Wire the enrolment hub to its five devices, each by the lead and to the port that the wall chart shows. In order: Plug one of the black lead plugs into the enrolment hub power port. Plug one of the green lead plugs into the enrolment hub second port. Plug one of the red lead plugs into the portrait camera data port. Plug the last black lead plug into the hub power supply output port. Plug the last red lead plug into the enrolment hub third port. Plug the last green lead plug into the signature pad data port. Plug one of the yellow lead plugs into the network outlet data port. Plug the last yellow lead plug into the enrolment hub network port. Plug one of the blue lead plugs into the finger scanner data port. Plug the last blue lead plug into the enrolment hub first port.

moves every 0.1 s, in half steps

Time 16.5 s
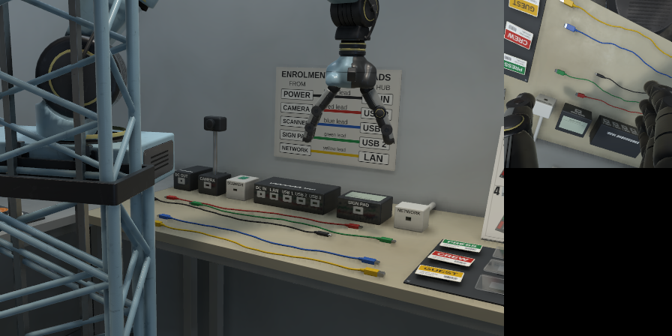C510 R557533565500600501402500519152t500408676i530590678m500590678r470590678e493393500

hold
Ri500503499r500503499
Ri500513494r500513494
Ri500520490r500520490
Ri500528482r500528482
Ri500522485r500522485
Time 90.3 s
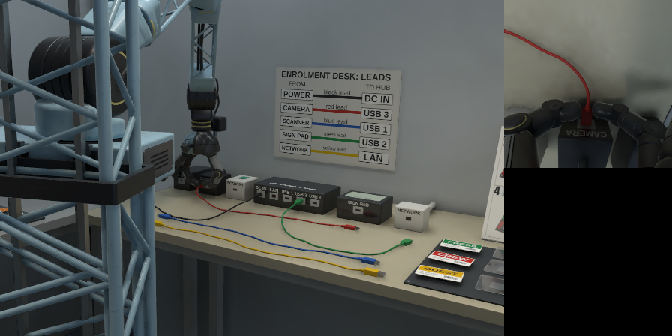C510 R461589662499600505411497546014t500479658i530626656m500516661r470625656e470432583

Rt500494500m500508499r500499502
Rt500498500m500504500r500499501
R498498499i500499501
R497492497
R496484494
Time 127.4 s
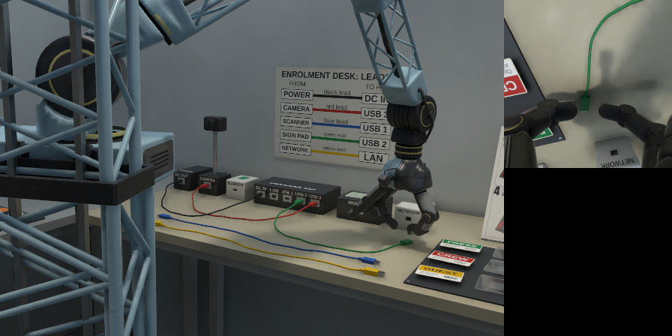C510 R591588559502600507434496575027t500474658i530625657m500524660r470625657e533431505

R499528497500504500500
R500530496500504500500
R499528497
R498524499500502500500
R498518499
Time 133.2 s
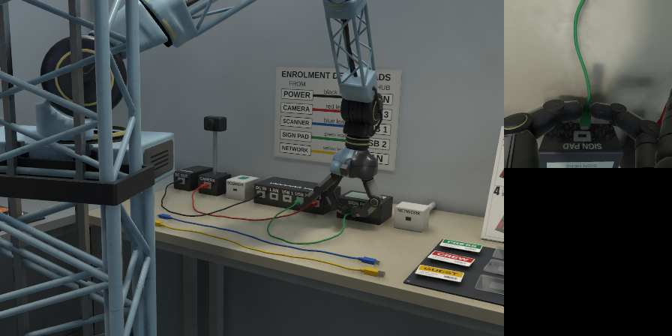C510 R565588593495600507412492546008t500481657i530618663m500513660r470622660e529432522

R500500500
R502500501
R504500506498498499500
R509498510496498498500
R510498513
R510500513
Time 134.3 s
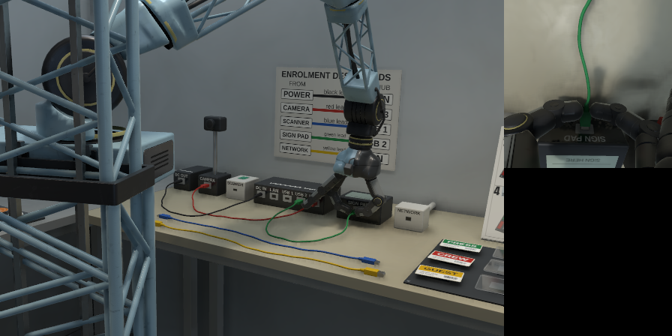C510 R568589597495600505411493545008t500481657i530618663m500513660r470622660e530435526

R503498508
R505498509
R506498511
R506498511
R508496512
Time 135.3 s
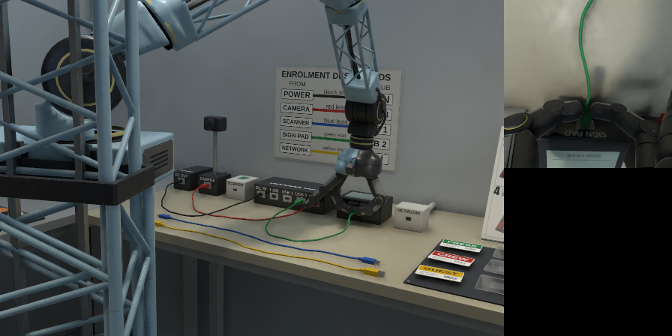C510 R569589598496600506411494545008t500481657i530620661m500513660r470623659e531436526

hold
Rr500508492
hold
Rt500513492m500478486r500501499
R506496511t500505498i500501500m500492496r500498502
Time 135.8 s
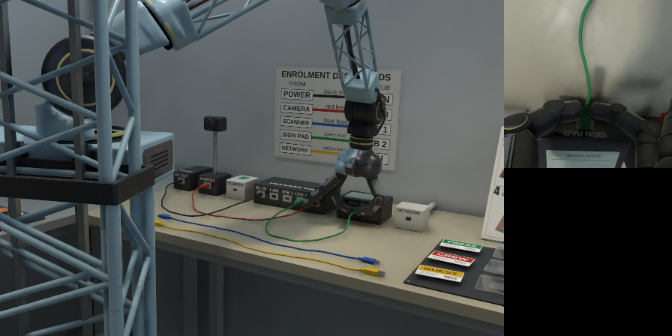C510 R569589598496600506411494545008t500481657i530621660m500513660r470628653e530436527

R503496508t500499500i500500501m500499500r500496503
R501498503m500501500r500497503
R501498498t500499500m500501500
R500500496t500499500m500501500
R498500495t500496500m500503500
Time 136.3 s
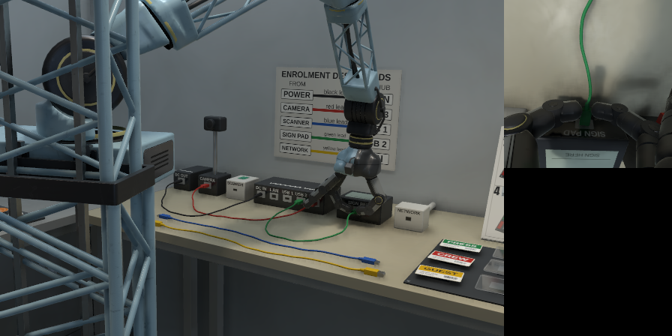C510 R569589598496600506411494545012t500480657i530619662m500515661r470625656e530435526

Rt500492500i500504497m500509499
Rt500492500i500505496m500510499
Rt500496500i500505495
Ri500503497m500503500
R500498500i500503497
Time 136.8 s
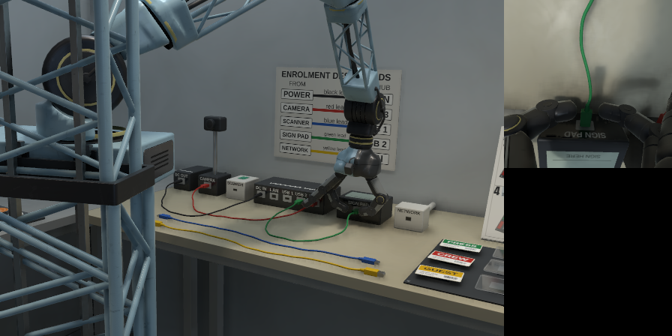C510 R569589598496600506411494545028t500473657i530621661m500524660r470625657e530435526

R498492499i500503497
R497482497
R493466491
R492454483500504500500i500503497
R492456464500516500500i500503497
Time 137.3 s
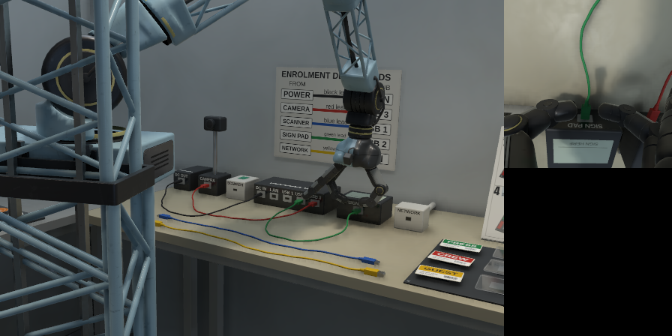C510 R568582596497600506412494546028t500473657i530619662m500524660r470625657e527430523

R490466441500530500500
R490480422498544499500i500506494
R492492414498552499500
R492500412498554499500i500507494
R493502410498554499500
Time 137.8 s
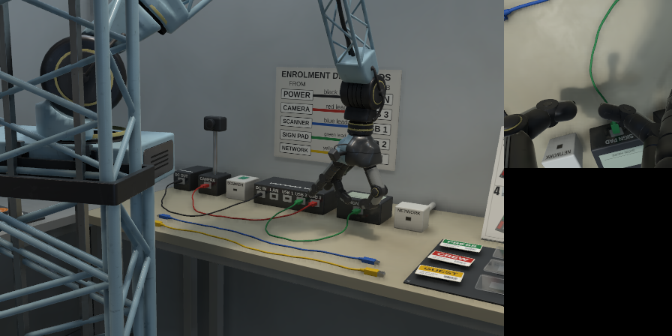C510 R566578576500600506436495577028t500473657i530620662m500524660r470625657e520418517

R491500411498554499500i500503497
R491500411499554497500i500503497
R491504411499554497500
R492506412498554499500i500505496
R492506412498554499500
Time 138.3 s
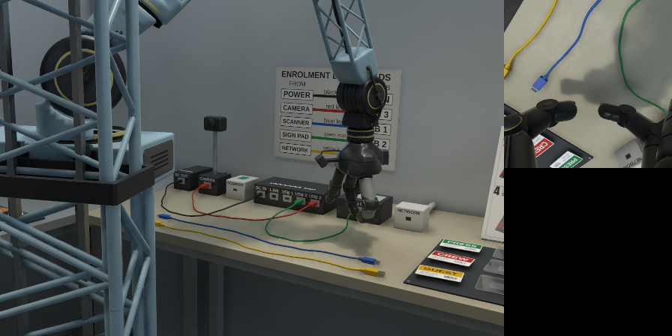C510 R564579550504600505487496599028t500473657i530623658m500524660r470625657e514410513

R492508412498554499500i500503497
R491510411497554501500
R492510412496554500500
R493510414496550498500
R491514420498544499500
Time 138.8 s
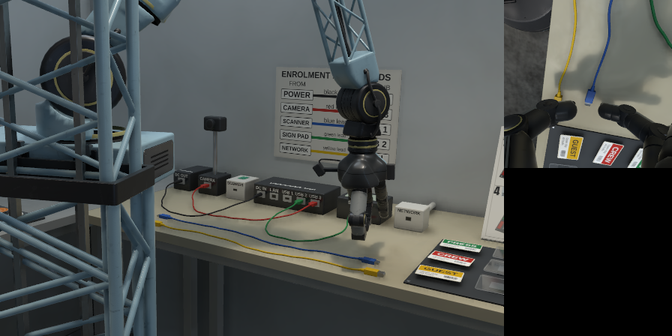C510 R562582527506600501535497594028t500473657i530625657m500524660r470625657e512408510

R493522431498530499500
R495528446497516501500
R496524463
R498516475
R497508488
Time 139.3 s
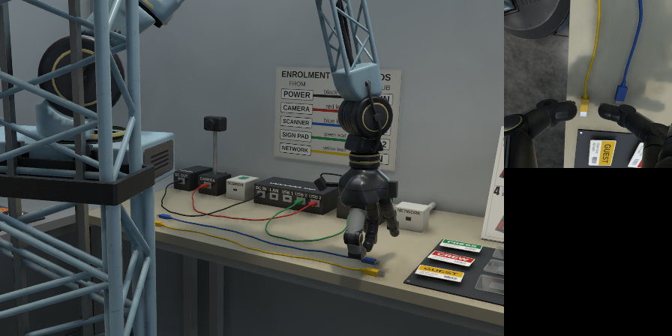C510 R561587515506600499545498589028t500473657i530625657m500524660r470625657e516410506

hold
hold
R502500501
R502502501
R503508499501500498500
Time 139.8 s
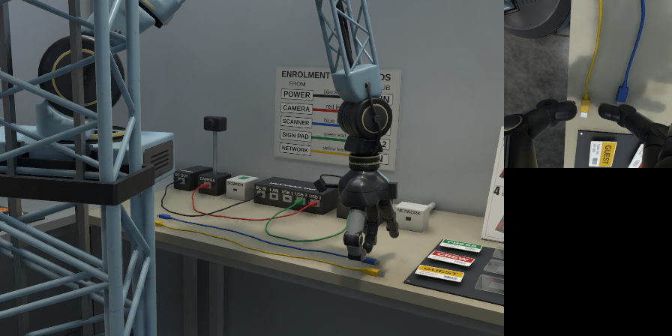C510 R561588515506600499545498589028t500473657i530625657m500524660r470625657e516411506

R502516496503500497500
R502526494503502497500
R504532495503502497500
R503530497
R503524499
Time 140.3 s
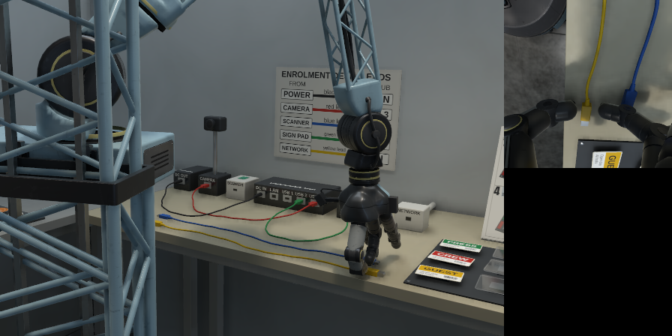C510 R562595514508600501546495589028t500473657i530625657m500524660r470625657e521415504

R500516500502500501500
R497512501
hold
Rt500500501
R500502500
hold
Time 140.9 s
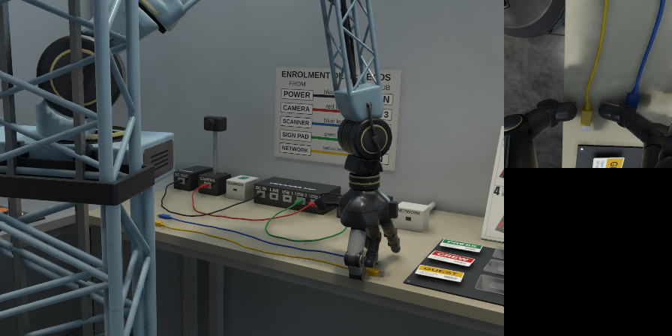C510 R562597514507600502546495589027t500474657i530625657m500524660r470625657e523417504

Rt500501501m500498500
Rt500504501m500495500
hold
Rt500504501m500495500
Rt500503501m500495500
Rt500503501m500495500
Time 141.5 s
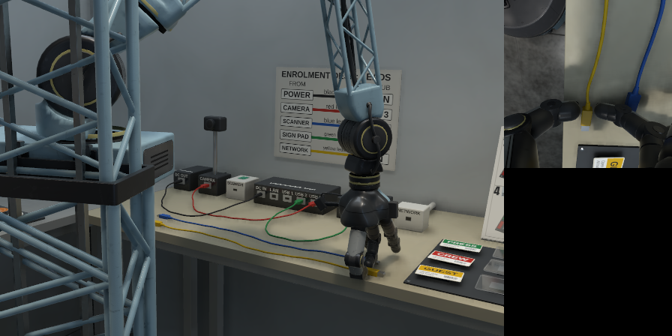C510 R562597514507600502546495589017t500478657i530625657m500518660r470625657e523417504

Rm500495500
Rt500503500m500495500
Rt500500501m500499500
Rt500505497i500497503m500490494r500497503
Rt500512493i500493506m500480486r500493506
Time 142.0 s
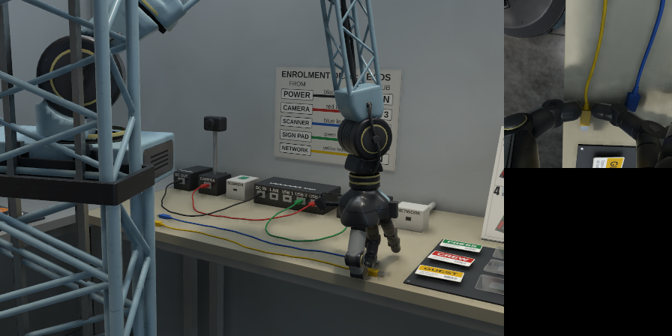C510 R562597514507600502546495589010t500480657i530624658m500513659r470624658e523417504

Rt500517489m500472480
Ri500492506m500474482r500492506
Rt500517491i500492506m500473482r500492506
Ri500492506r500492506
Rt500517491i500492505r500492505
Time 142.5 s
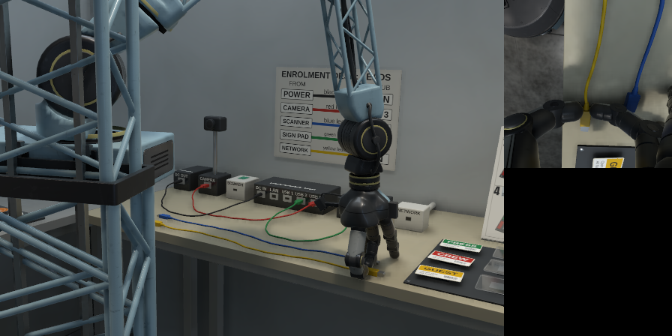C510 R562597514507600502546495589008t500481656i530615665m500512659r470612667e523418503

Ri500492505r500492505
Ri500492505r500492505
Ri500492505r500492505
Ri500507495r500507495
Ri500516487r500516488
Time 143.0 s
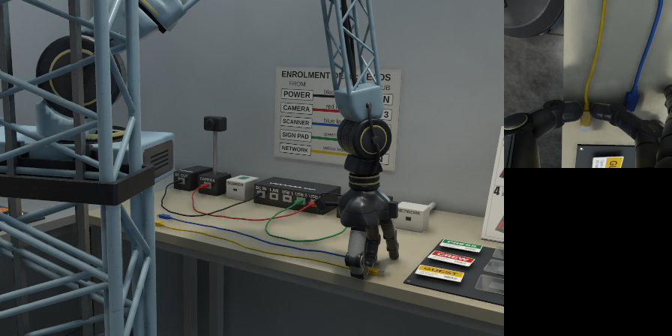C510 R562597514508600503546494589008t500481657i530614665m500512659r470610668e523417502

hold
Ri500515486r500516487
Ri500504496r500508493
Ri500500501r500503497
hold
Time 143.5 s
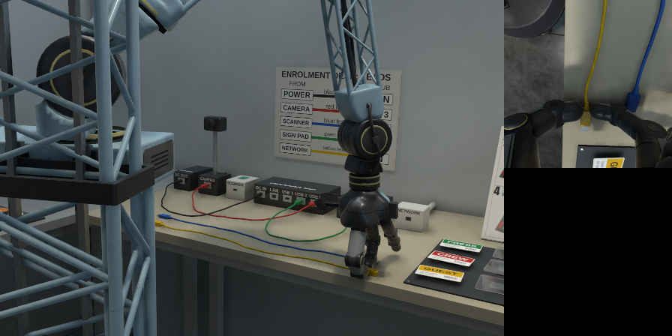C510 R562597514507600502546495589008t500481656i530629653m500512659r470627655e523417503

hold
hold
hold
R500492500
R500482500
R500464500
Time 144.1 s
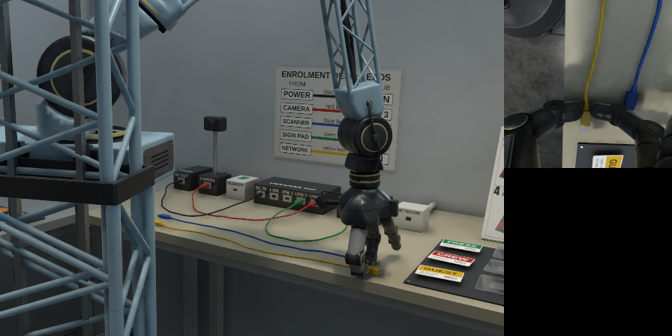C510 R562596514507600502546495589008t500481657i530626656m500512659r470626655e522416503

R501450503500498500500
R509446519500484500500
R521450537500468500500
R531464555500456500500
R535478565500448500500
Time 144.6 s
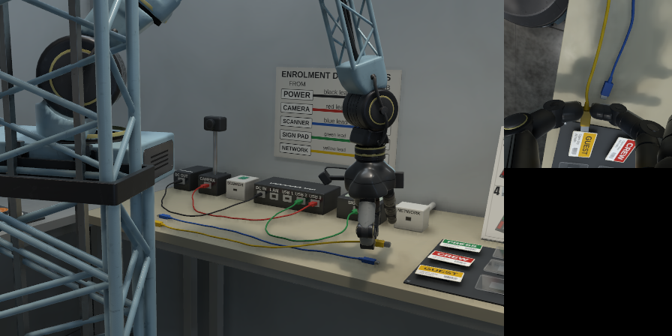C510 R566583521507600503527495596008t500481657i530626656m500512659r470626655e515409501

R538484569502444501500
R538486569502444501500
R539490567502444501500
R537494570500444500500
R538498569502444501500
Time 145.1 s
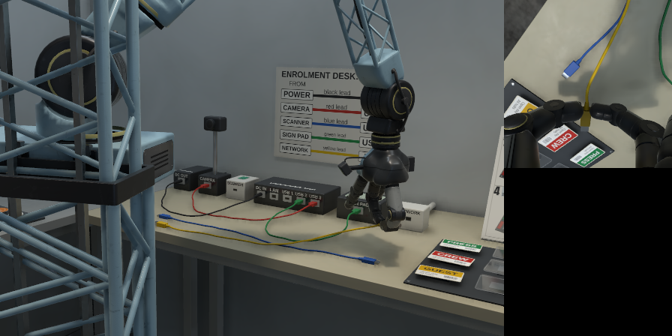C510 R574580538504600506480495598008t500481657i530626656m500512659r470626655e520414499

R536500568503444499500
R539504567503446499500
R537506570502444501500
R538510569502444501500
R539514567503446499500
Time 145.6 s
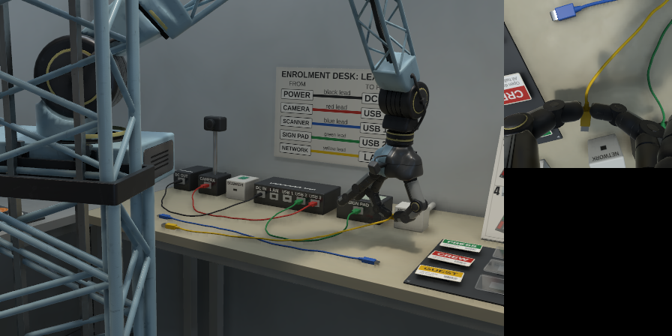C510 R584580556500600508433494574008t500481657i530626656m500512659r470626655e530425499

R534516567501450498500
R531518564500456500500
R527526553500470500500
R524532541501486498500
R516526529501496498500
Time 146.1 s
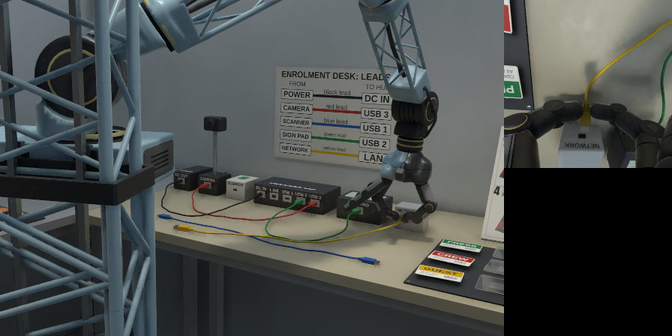C510 R593586572496600507411493544008t500481657i530626656m500512659r470626655e539439504

R510516517
R504508506
hold
hold
hold
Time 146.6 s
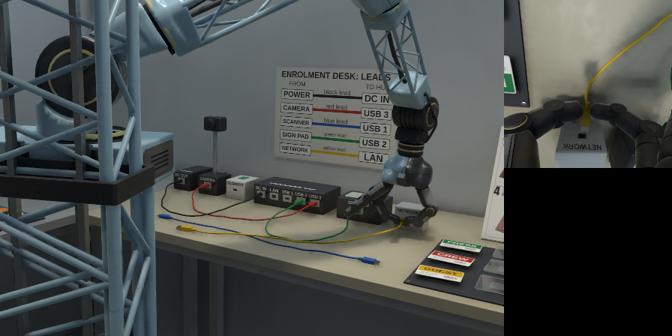C510 R594589575497600508410494544008t500481657i530626656m500512659r470626655e540442506

R505498504
R508498508499502497500
R509500510
R506500511
R507502509
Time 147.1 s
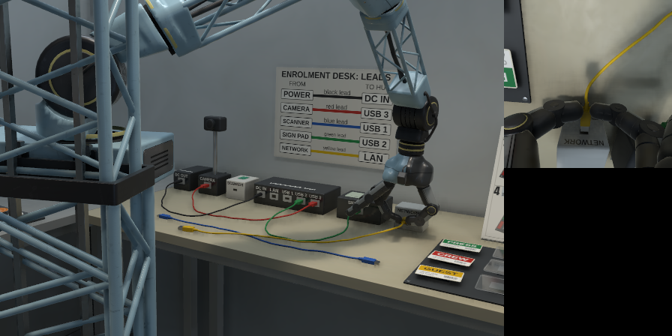C510 R596589577498600507411495545008t500481657i530626656m500512659r470626655e540443508

R505502509
R503504508
R504504506
R504502506
R504498506
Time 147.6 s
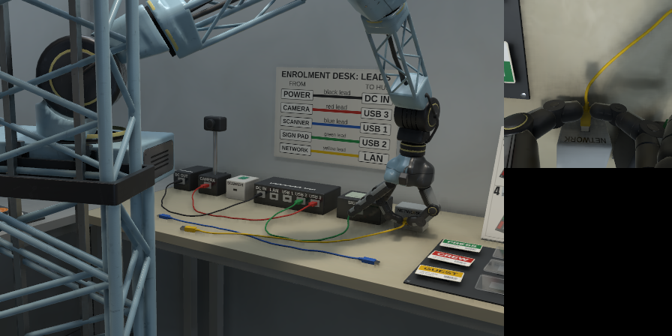C510 R597590579498600507411495545008t500482657i530626656m500513659r470626655e541444509

R505496509
R506496511
R507498514
R507498514
R507498514
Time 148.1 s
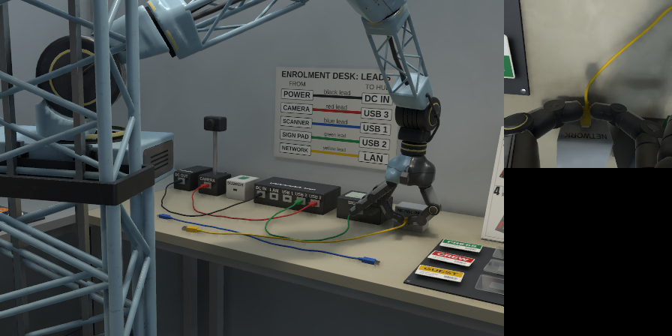C510 R598590581498600507411495545008t500482656i530626656m500513659r470626655e541445510

R508498517
R511498520
R511498520
R512496518i500502498r500499501
Rr500498502
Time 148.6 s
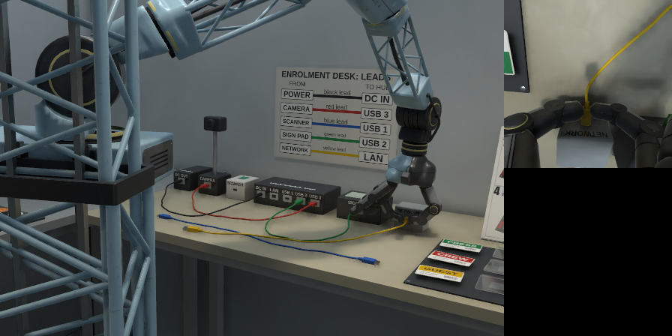C510 R599590581498600507410495544008t500482656i530626656m500513659r470626655e541446510

Rr500496504
Rr500494505
R508498517t500512493i500501499m500478486r500498502
R505498509t500504498m500492496r500499501
R500500500t500499500i500501500m500499500r500501499
R499500497i500501500m500500501
R498500495t500499500m500500499
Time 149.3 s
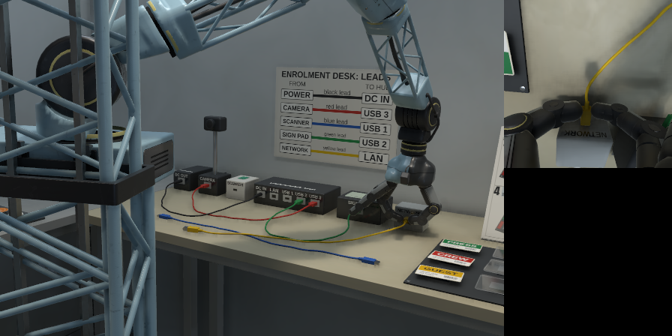C510 R598590581498600508410495544011t500480657i530626656m500514660r470626656e541445510

R496498494m500500499
R492496492501500503500i500499501m500499499
R489494491504502502500
R490496489504502502500t500501499
Rt500501500m500502500r500500501
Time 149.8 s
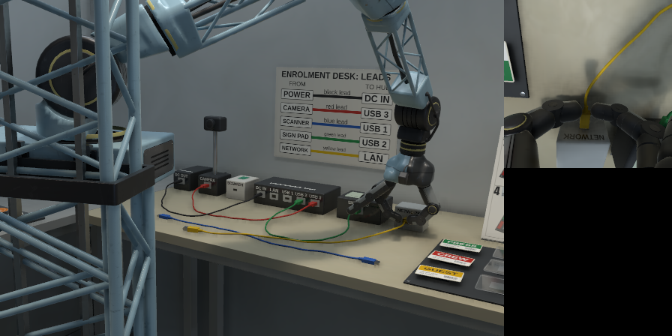C510 R597589579498600509411494545011t500480657i530626656m500514660r470626655e541444507

R497500497r500499501
Rt500501501i500499501
Rt500501501
Rt500501501m500499500r500501499
Rt500505501m500495501
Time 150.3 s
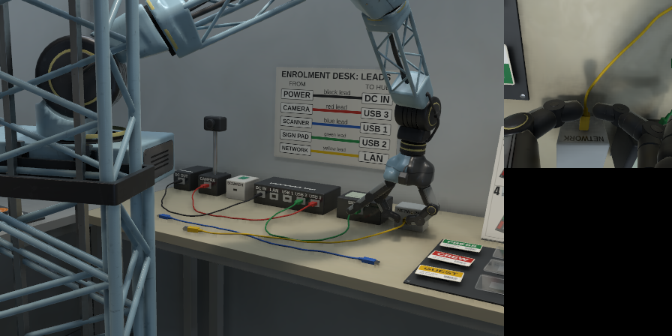C510 R596589579497600509411493545011t500481658i530625657m500516660r470622660e541444507

R499500502
Rt500505500m500495500
Rt500504500m500494500
Rt500501500
Rt500503497i500498501m500494496r500501499
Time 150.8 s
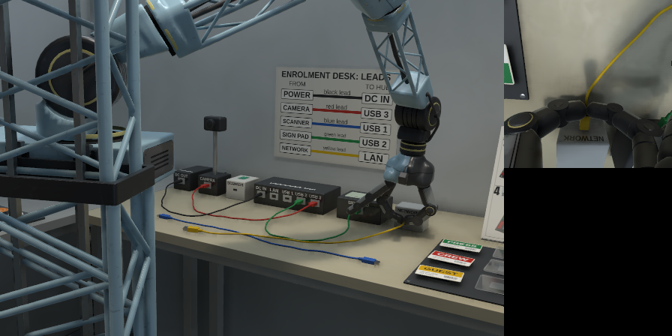C510 R596589579497600509411493545000t500486659i530625657m500508661r470622659e541444507

R501500503t500509493i500495504m500486489r500498502
R504500506t500510492i500492507m500484488r500493506
R506498511t500512493i500492506m500482489r500491507
R507496514t500514492i500492506m500480487r500491507
R508496517t500515490i500492506m500477484r500493505
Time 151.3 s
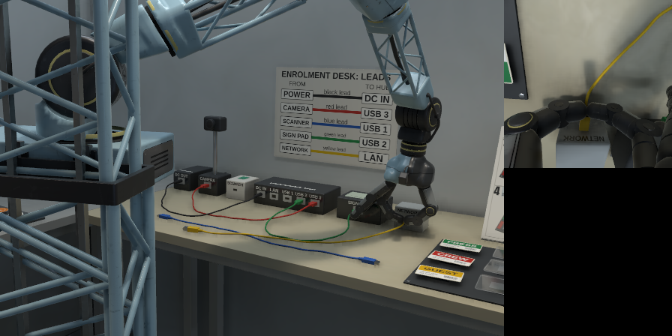C510 R597589579496600509411493545000t500487658i530615665m500508660r470614666e541445508

R510496517t500517489i500492505m500474482r500494504
R513496521t500519487i500492505m500472478r500497502
R514494523i500492505r500496502
Ri500492505m500471478r500496502
R511494524i500492504r500496502
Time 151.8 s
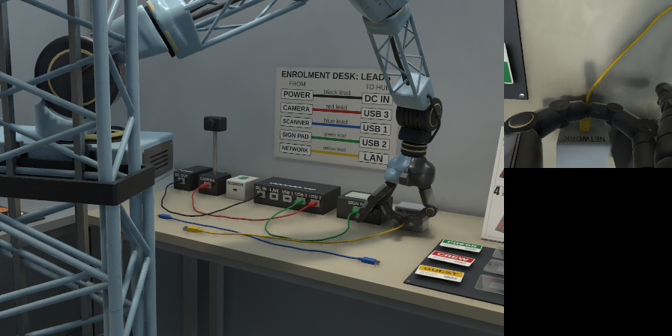C510 R597589579496600509411493545000t500488658i530604672m500508660r470606671e541445508

Ri500495503r500495503
Ri500497501r500494503
Ri500497501r500495502
R511494520t500511492i500505497m500481486r500504498
R509494515t500497499i500517490m500500496r500516490
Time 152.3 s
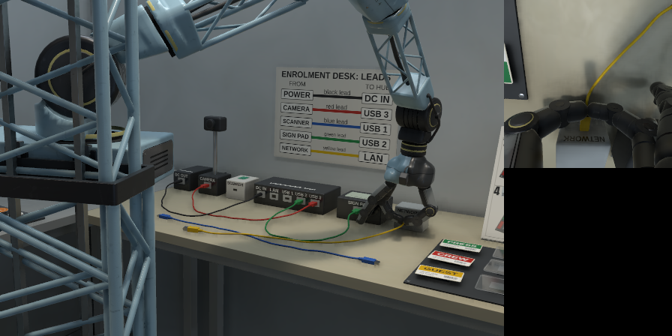C510 R597589579496600509411493545000t500488658i530598675m500508660r470600674e541445508

R506494511t500487500i500524485m500514500r500523485
R503494508t500485501i500521485m500517500r500518486
R499496502t500485502m500517502r500512490
R500498500t500487502m500508501
R502500496t500496500i500504496m500502501
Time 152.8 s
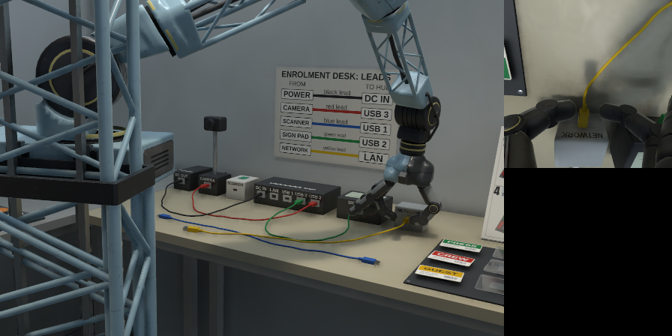C510 R597589580497599510411493545030t500472659i530621660m500525660r470624657e541444508

Rt500501499m500499500
hold
Ri500503497
R497498501
R496490498t500501500
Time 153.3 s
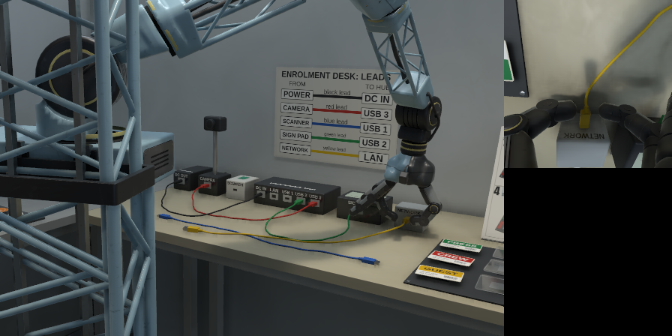C510 R597588580497600509411493545028t500473658i530620661m500524660r470624657e541444507

R495480496i500503497
R492464492
R483452488500496500500
R455454489500482500500i500503497
R422468490500468500500e476454474
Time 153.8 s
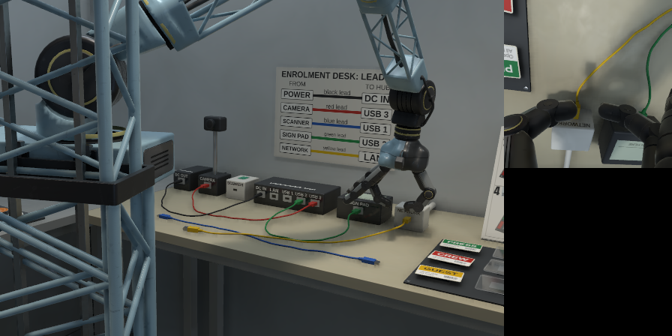C510 R590579577497600509407493537028t500473658i530619662m500524660r470625657e537436504

R394486493498456499500i500503497e475456478
R379494498498448499500i500506494
R372498499499444502500
R371500496499444502500
R371502496500444500500
